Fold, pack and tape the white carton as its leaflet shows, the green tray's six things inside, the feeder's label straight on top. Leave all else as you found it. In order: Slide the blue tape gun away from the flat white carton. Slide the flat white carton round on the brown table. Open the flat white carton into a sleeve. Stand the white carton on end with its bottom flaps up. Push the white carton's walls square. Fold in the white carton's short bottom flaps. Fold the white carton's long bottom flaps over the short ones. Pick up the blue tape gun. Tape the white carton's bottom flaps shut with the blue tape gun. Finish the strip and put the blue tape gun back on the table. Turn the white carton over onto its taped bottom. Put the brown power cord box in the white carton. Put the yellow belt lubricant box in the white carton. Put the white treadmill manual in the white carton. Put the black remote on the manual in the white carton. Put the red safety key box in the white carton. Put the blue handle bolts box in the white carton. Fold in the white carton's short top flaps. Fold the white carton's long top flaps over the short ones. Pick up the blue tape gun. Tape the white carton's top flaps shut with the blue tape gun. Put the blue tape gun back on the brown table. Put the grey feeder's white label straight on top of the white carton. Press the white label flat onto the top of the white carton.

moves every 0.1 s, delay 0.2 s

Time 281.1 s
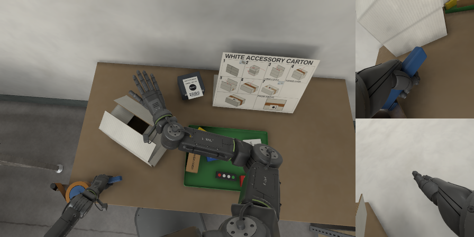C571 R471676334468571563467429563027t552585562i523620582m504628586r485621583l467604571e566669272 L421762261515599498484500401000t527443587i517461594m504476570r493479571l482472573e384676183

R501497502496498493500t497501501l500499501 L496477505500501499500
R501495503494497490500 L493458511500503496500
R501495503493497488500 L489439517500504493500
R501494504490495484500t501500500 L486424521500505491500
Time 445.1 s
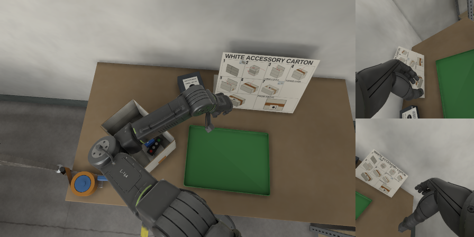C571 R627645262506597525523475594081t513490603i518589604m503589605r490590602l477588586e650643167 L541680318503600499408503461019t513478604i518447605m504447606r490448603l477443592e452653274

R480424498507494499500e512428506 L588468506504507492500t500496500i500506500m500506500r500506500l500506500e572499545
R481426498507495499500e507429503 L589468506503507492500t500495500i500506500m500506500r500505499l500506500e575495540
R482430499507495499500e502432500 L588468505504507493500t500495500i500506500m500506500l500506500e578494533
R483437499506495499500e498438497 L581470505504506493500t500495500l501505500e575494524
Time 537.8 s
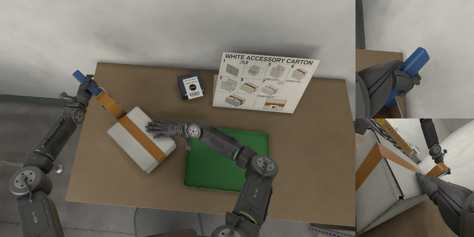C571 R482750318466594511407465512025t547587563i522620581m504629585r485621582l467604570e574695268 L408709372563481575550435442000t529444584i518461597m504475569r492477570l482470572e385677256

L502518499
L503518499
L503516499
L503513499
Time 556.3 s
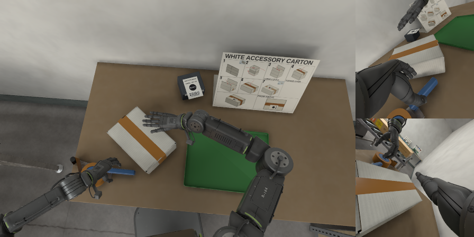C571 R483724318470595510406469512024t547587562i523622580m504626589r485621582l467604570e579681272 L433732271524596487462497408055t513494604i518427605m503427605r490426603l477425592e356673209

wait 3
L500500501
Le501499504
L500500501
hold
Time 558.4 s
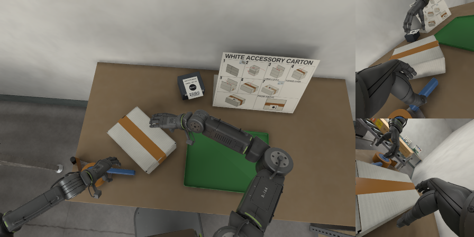C571 R483724318470595510406469512081t517491604i518590604m504590605r489591602l475591584e579681272 L433732271524596487462497408055t513494604i518427605m503427605r490426603l477425592e356673210

Rt498500500
Rt499505502i500498501m500497501r500498500l500498501 L501499500t500497500i500503500m500502500r500501500l500502500
R503499500500501500500i500495501m500494500r500495500l500496502 L501498506503497501500t500492500i500508500m500508500r500507500l500507500
R507498501r500495500l500495502 L502496515506493502500t500488500i500512500m500512500r500511500l500511500
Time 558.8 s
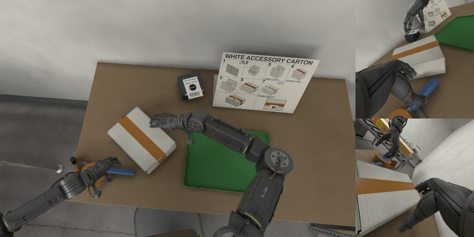C571 R483724318470595510406469512081t513489603i518589604m504590605r490590602l477587586e579681272 L433732271524596487462497408054t513494604i518427605m503427605r490426603l477425592e356673210

R511497503499502501500t500504501i500494501m500495500r500495500l499495502 L503493531513487505500i500505500m500503500r500508500l500505500
R514496504499503501500t500505500i500495500m500494500r500495500l499495502 L505489546519481508500t500501500m500501500r500501499l500499500
R518495505499504501500i500495500r500495500l499494502 L508485563526474510500t500498500i500502500m500503500r500503499l500503500
R522493506499504501500i500496500m500495500r500495500l500495501 L510481577532469512500t501488498i500508499m500505499r500504500e534544550
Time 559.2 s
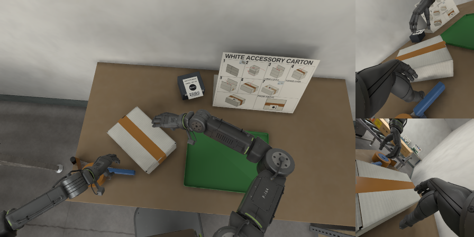C571 R485724318470595510406469513075t513495605i518583606m504583605r490584602l477578591e580680271 L433731278522597496470503405035t513484604i518437605m503435605r490435603l477434592e357675211

R526492507499505502500t499503500i500496500m500495500r500495500l500497500 L511479586537465512500t500499500i500501500m500501500r500501500l500500499e547550558
R527492508498505502500t499504500i500496500m500495500r500495500l500500499 L512477590539463513500t500496500i500502500m500501500r500502500l500501500e559550562
R528493508498506502500t500504500i500496500m500495500r500495500l499502499 L513477592540462513500t499504501i500498501l500501500e573553560
R528492508498506502500t500503500i500496500m500495500r500495500l499502498 L514477591540463513500m500502500r500502500e591560549
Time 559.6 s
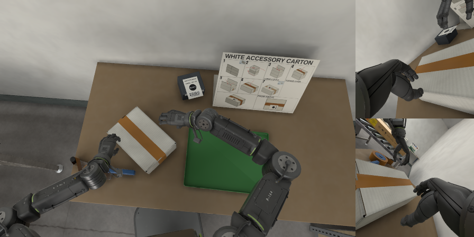C571 R492722320469595510407468518065t513500605i518577606m504577605r490578602l478569593e584679268 L435726303505595531498532405028t513479604i518440605m503438605r490437602l477435592e365687225

R525493506499505501500t500503500i500496500m500495500r500495500 L513480583537465512500e599558537
R521494505499504501500t500504500i500496500m500495500r500495500l499504499 L511484572532468511500e600546528
R516495504499503501500i500496500m499495500r500495500l500506499 L509489555525475510500e586530521
R512496503499503501500t500503500i500496500m499495500r500495500 L506493539519481508500e568516516
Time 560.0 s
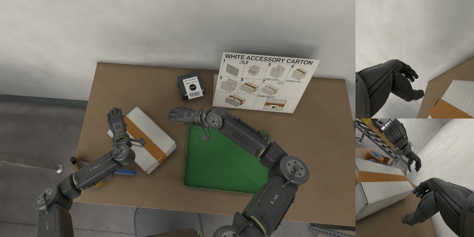C571 R500720323468594510409466525055t513504605i518572605m504571605r490572602l477569592e588677264 L438719333475574563525567430030t512482605i518439606m503439605r490439602l477437592e390704242

R508497501t500504500i500495500m500495500r500495500 L504496523e544507510
Rt500504500i500495500m500495500r500495500l500501500 L502498511
Rt500504500i500495500m500495500r500495500
Rt500504500i500495500m500495500r500495500
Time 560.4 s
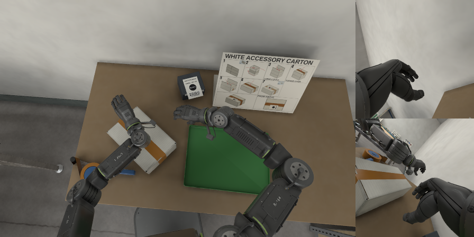C571 R504719324467594510410466527045t513508605i518567605m503565605r490566602l477575592e590676262 L440716346457559568531581450030t512482605i518439606m503439605r490439602l477437592e413711247

Rt500504500i500495500m500495500r500495500
Rt500504500i500494500m500495500r500495500
Rt500505500i500494500m500495500r500495500
Rt500505500i500494500m500495500r500495500
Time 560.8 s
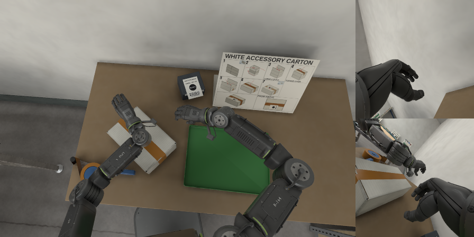C571 R504718324467594510410466528035t513512605i518561606m503559605r490560602l477575592e591676262 L440716347456557569531582452030t512482605i518439606m503439605r490439602l477437592e415712248

Rt500505500i500494500m500495500r500495500
Rt500505500i500494500m500495500r500495500 L498499498
Rt500505500i500494500m500495500r500495500
Rt500506500i500494500m500495500r500495500
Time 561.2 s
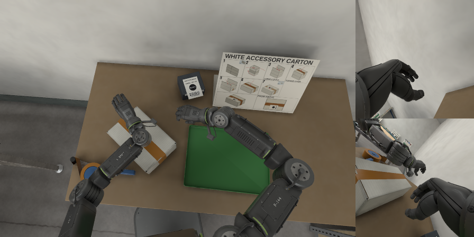C571 R504718324467594510410466528023t513518605i518554606m503553605r490554602l477575592e591676262 L440716347456557569531582452030t512482605i518439606m503439605r490439602l477437592e415712248

Rt500506500i500494500m500495500r500495500
Rt500505500i500494500m500495500r500495500 L499499499
Rt500506500i500494500m500495500r500495500
Rt500506500m500495500r500495500
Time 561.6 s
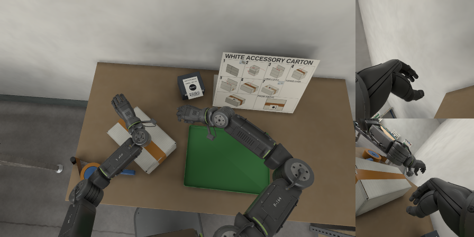C571 R504718324467594510410466528010t513524605i518547606m503547605r490548602l477575592e591676262 L439716346456557569531582452030t512482605i518439606m503439605r490439602l477437592e415712248

Rt500506500m500497500
Rt500506500 B500497497
Rt500506500 B500488485
Rt500505499i500499500m500499500 B500474469
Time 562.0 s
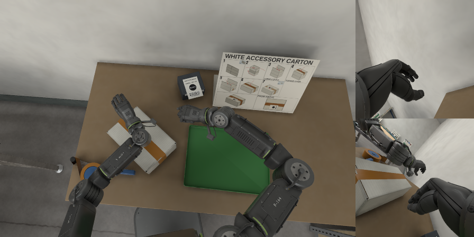C571 R505718324467594510410466528000t513530605i518541605m503542605r490543602l477575592e591676262 L440716346456557569531582452030t512482605i518439606m503439605r490439602l477437592e415712248

Rt501515494i499493497m500496498 B500461454
Rt501507497i500497499m500498499 B499453444
Rt501504498i500498499m500500499 B498449439
Rt501503499i500497499 B499449440
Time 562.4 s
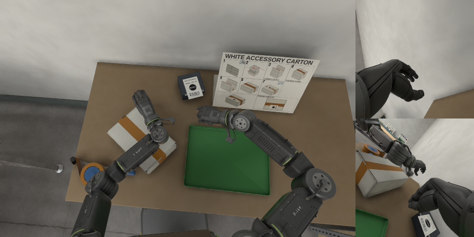C571 R530718324469594514414466537000t512535604i517542605m503541605r490542602l477575592e606676254 L468716352464558573526582449030t512482605i518439606m503439605r490439602l477437592e430712255

B499455446
Rm500499500 B499465458
B500478473
hold
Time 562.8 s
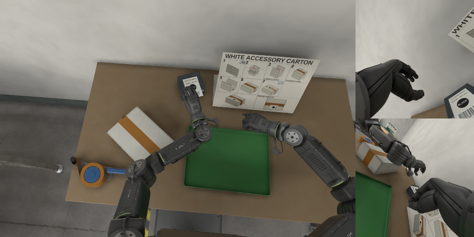C571 R575719316471594519421465551000t512535604i518542606m503541605r490542602l477575592e637676234 L518716355476557578516582445030t512482605i518439606m503439605r490439602l477437592e463712266

hold
hold
hold
hold
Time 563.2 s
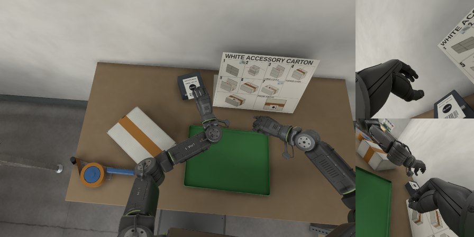C571 R580718314472594520423466553000t512534604i518542606m503541605r490542602l477575592e645676229 L525716355479558579515582444030t512482605i518439606m503439605r490439602l477437592e472712268

hold
hold
R497499500
hold
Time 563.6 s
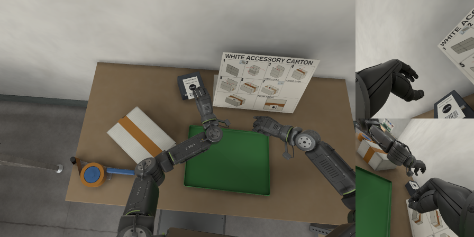C571 R582718314472594520423465553000t512534604i518542606m503541605r490542602l477575592e645676228 L526716354479557579515582445030t512482605i518439606m503439605r490439602l477437592e472712268

hold
hold
L499505499
L498511498e505506493
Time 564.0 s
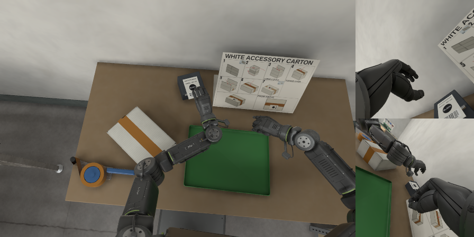C571 R581718314472594520423466553000t512534604i518542606m503541605r490542602l477575592e644676228 L526716354479557579515582445030t512482605i518439606m503439605r490439602l477437592e472712268

L498523498e510512486
L499533497e514516480
L499540496e514515482
L499542496
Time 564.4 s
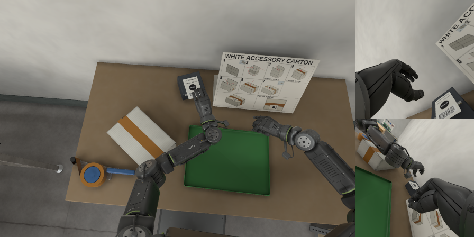C571 R581718314472594520423466553000t512534604i518542606m503541605r490542602l477575592e644676228 L526720354479557579515582445030t512482605i518439606m503439605r490439602l477437592e473713266

L498536496500499500500
L498528497
L499516498
L499508498
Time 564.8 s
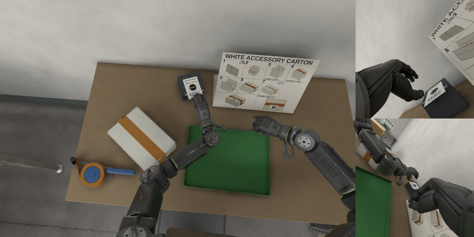C571 R581718314472594520423466553000t512534604i518542606m503541605r490542602l477575592e644676228 L526732354478557579515582445030t512482605i518439606m503439605r490439602l477437592e477717261

hold
hold
hold
hold
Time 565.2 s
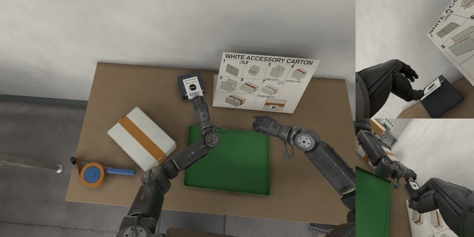C571 R581718314472594520423466553000t512534604i518542606m503541605r490542602l477575592e644676228 L526736353478557579515582445030t512482605i518439606m503439605r490439602l477437592e478718260

L499504500
L499510501
L498517503
L497521506
L496519511
L494515516
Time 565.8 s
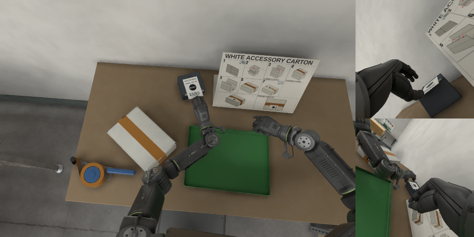C571 R581718314472594520423466553000t512534604i518542606m503541605r490542602l477575592e644676228 L526738354478557579515582445030t512482605i518439606m503439605r490439602l477437592e479718260

L493510519
L492507521
L492505521
L493504520
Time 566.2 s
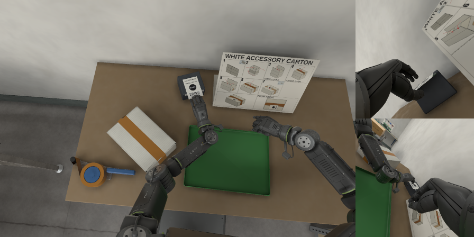C571 R581718314472594520423466553000t512534604i518542606m503541605r490542602l477575592e644676228 L524744358478557579515582445030t512482605i518439606m503439605r490439602l477437592e483715262

L494503516e514483514
L495501512e511485512
L496500507e507489509
Le505494505
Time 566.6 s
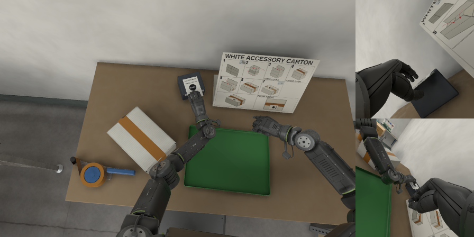C571 R581718314472594520423466553000t512534604i518542606m503541605r490542602l477575592e644676228 L522746365478557579515582445030t512482605i518439606m503439605r490439602l477437592e487711266

hold
hold
L499499499
hold
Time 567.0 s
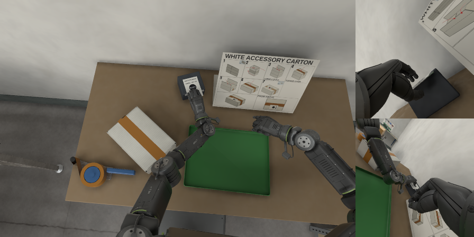C571 R581718314472594520423466553000t512534604i518542606m503541605r490542602l477575592e644676228 L522746367478557579515582445030t512482605i518439606m503439605r490439602l477437592e488709268

hold
Lt500497500i500505500m500502501r500503500l500503500
Lt500495500i500507500m500504501r500505500l500505500
Lt500495500i500507500m500505500
Lt500495500i500507500m500506500r500505500l500505500
Lt500495500i500507500m500506500r500505500l500505500
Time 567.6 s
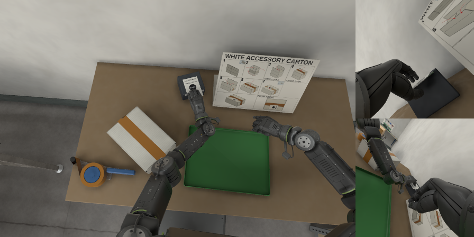C571 R581718314472594520423466553000t512534604i518542606m503541605r490542602l477575592e644676228 L522746367478557579515582445023t513479605i518444606m503442606r490442602l477441592e489708268

Lt500495500i500507500m500506500r500505500l500505500
Lt500495499i500508499m500506499r500505500l500506500
Lt500495499i500508499m500506499r500505500l500506500
Lt500495500i500503499m500506500r500505500l500506500
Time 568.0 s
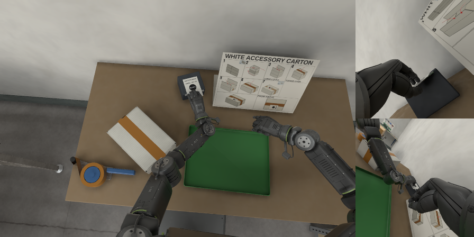C571 R581718314472594520423466553000t512534604i518542606m503541605r490542602l477575592e644676228 L522746367478557579515582445010t513473605i518452606m503449606r490448602l477446592e489708268

Lm500505500r500505500l500506500
Lt500501500m500503500r500505500l501505500
Lt502485494i499512496m500504497r500508500l501507500
Lt504470484i498520492m501509495
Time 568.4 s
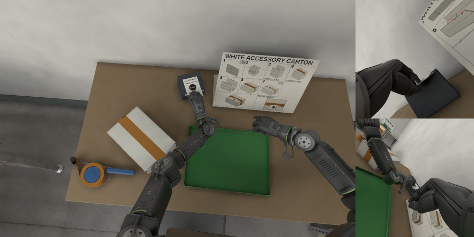C571 R581718314472594520423466553000t512534604i518542606m503541605r490542602l477575592e644676228 L522746367478557579515582445005t512471605i518454606m503453606r490454602l476454592e489708268

Lt506461473i497526486m501513492r501509497
Lt506466477r502510495
Li497527485m500513493r502511494
Lt505468478i497526485
